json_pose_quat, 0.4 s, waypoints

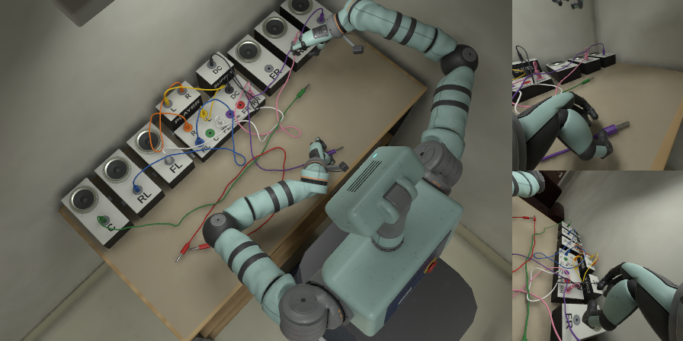R 563 -298 232, 16 20 -97, 61 75 26, 12, tips 14 22 91, 14 57 91, 6 37 62. L 355 -206 29, -22 -57 -79, -93 36 0, 12, tips 14 -22 90, 14 -57 91, 6 -36 62. Base. Camera 132 350 1421, 23 -24 -94, -73 -68 0
{"right": {"position": [0.563, -0.298, 0.232], "rotation": [0.044, 0.330, 0.935, 0.124], "gripper": 0.012, "thumb": [0.014, 0.022, 0.091], "index": [0.014, 0.057, 0.091], "middle": [0.006, 0.037, 0.062]}, "left": {"position": [0.355, -0.206, 0.029], "rotation": [0.268, 0.536, -0.780, 0.183], "gripper": 0.012, "thumb": [0.014, -0.022, 0.090], "index": [0.014, -0.057, 0.091], "middle": [0.006, -0.036, 0.062]}, "base": [0.000, 0.000, 0.000]}

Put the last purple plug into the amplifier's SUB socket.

{"right": {"position": [0.563, -0.299, 0.231], "thumb": [0.015, 0.022, 0.091], "index": [0.014, 0.058, 0.091], "middle": [0.006, 0.037, 0.063]}, "left": {"position": [0.352, -0.215, 0.004], "rotation": [0.270, 0.529, -0.785, 0.179], "gripper": 0.013, "thumb": [0.015, -0.022, 0.090]}, "base": [0.001, 0.000, 0.000]}
